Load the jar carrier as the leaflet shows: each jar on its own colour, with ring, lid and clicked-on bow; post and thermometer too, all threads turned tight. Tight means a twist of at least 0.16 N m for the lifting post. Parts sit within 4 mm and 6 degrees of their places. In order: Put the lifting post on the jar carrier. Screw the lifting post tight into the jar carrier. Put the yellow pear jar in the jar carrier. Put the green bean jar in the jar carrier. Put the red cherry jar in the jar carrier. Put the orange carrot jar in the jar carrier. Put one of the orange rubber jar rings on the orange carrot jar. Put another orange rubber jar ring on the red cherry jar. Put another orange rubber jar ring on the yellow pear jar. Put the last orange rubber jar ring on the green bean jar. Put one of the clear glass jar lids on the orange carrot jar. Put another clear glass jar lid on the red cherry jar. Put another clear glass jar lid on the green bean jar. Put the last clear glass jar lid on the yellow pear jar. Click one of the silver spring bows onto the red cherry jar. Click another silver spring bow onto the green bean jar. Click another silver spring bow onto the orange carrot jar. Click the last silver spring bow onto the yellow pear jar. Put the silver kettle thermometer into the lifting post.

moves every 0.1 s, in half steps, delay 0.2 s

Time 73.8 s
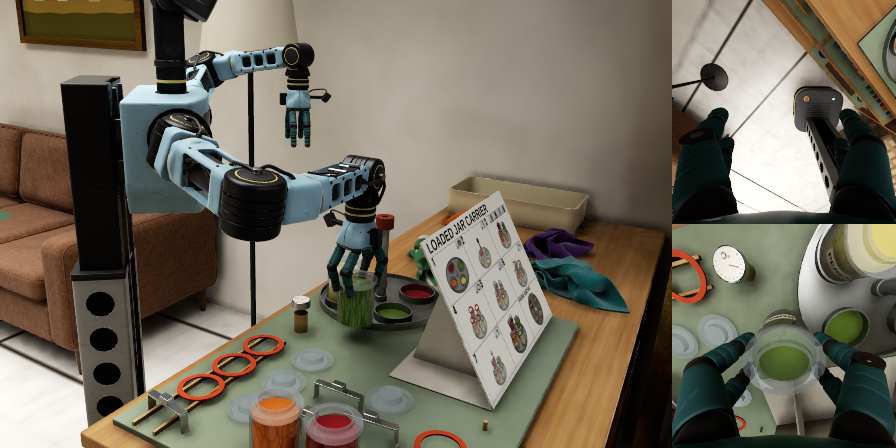C518 R516620529499600500569501573056t519464630i519537631m481538631r481463631e471563464 L476575671500600500519500402112t519566631i519434631m481434631r481566631e407535701

R582498581502486498500
R569504567501490496500
R547512544499492496500
R527514526
R510512512
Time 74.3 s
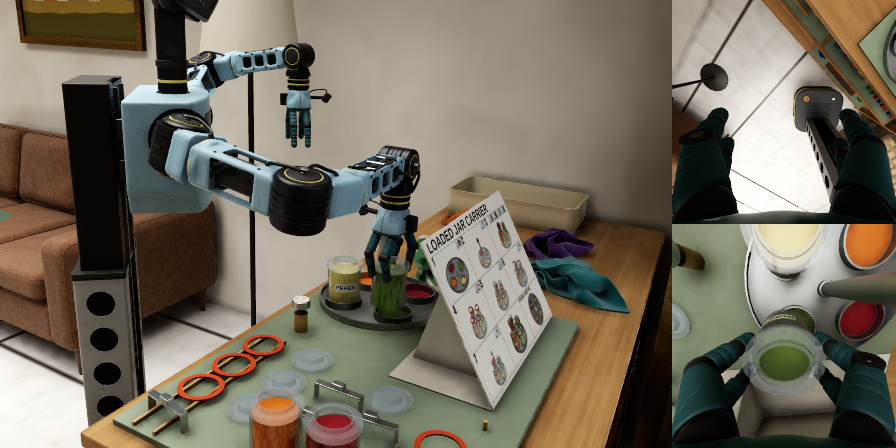C518 R533619545499600500562501578056t519464630i519537631m481538631r481463631e487566482 L476575671500600500519500402112t519566631i519434631m481434631r481566631e407535701

hold
R498500500
hold
hold
hold
hold
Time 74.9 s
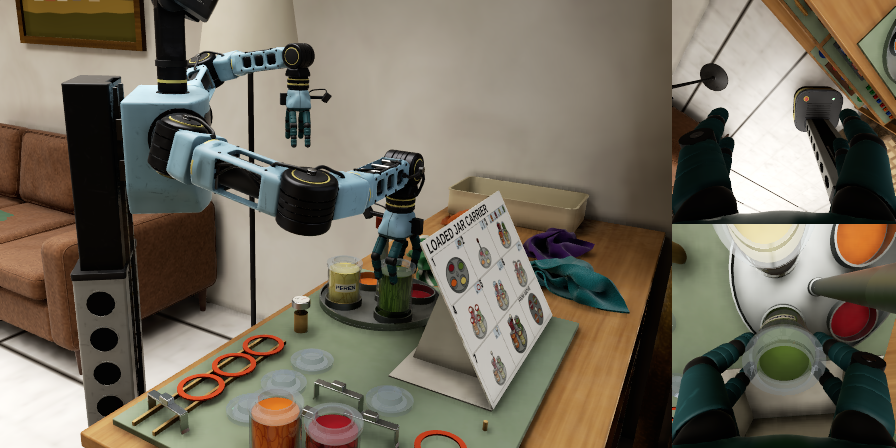C518 R536622547500600500561500579056t519464630i519537631m481538631r481463631e490567486 L476575671500600500519500402112t519566631i519434631m481434631r481566631e407535701

R498508498502500500500
R497520496
R497528496
R497530496t500523495i500463489m500463490r500537489
R498520498t500508499i500487498m500487498r500513498
Rt500499500i500501500m500501500r500499500
